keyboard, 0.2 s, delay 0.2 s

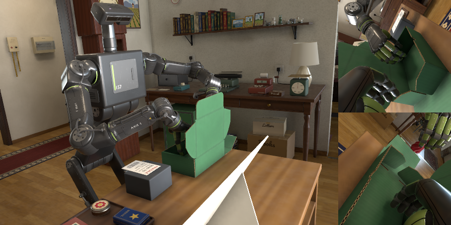R 40 423 1028, 13 99 -9, 65 -1 76, 47, tips 15 16 124, 21 78 126, 3 77 125, -12 78 121, -28 80 110. L 175 373 1217, 24 88 -41, 57 22 80, 40, tips 15 -19 125, 21 -75 126, 4 -74 125, -13 -74 122, -28 -77 109. Base. Camera 490, -2 25 97, 100 7 0

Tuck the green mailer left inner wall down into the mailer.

R> f7 i1 j1 L> d17 f21 w21 k2 e2 j7 x1
